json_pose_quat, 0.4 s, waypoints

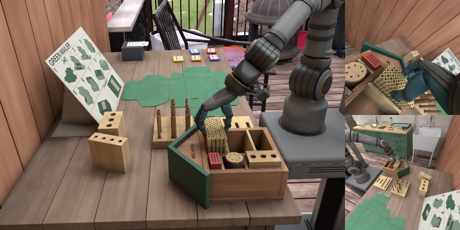R 383 214 972, -1 0 -100, 100 0 -1, 42, tips 12 11 105, 17 66 105, 3 66 105. Base. Camera 483 894 1400, 1 -87 -49, -100 1 -3
{"arm": {"position": [0.383, 0.214, 0.972], "rotation": [0.003, -0.707, -0.707, 0.001], "gripper": 0.042, "thumb": [0.012, 0.011, 0.105], "index": [0.017, 0.066, 0.105], "middle": [0.003, 0.066, 0.105]}, "base": [0.000, 0.000, 0.000]}

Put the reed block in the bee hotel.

{"arm": {"position": [0.381, 0.214, 0.944], "rotation": [0.004, -0.703, -0.711, 0.001], "gripper": 0.030, "thumb": [0.012, 0.010, 0.105], "index": [0.018, 0.067, 0.105], "middle": [0.003, 0.067, 0.106]}}
